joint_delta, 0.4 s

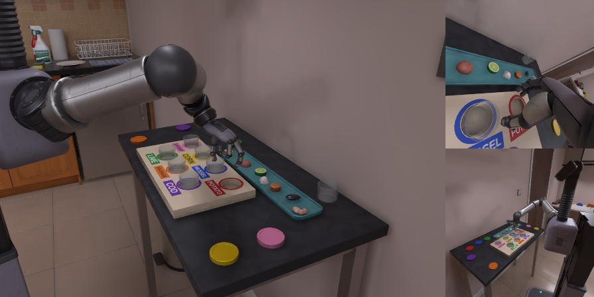R joints 129 56 41 121 70 88 -53, 451 -265 933, -1 1 -100, 39 -92 -1, 56, tips 12 5 105, 20 74 105, 5 74 106, -8 34 56. Torso joints 759. Base. Camera -124 -900 1336, 61 69 -40, 74 -67 -2

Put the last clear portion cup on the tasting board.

R486554475300462387279501t500500500i500500500m500500500r500500499 B500500500
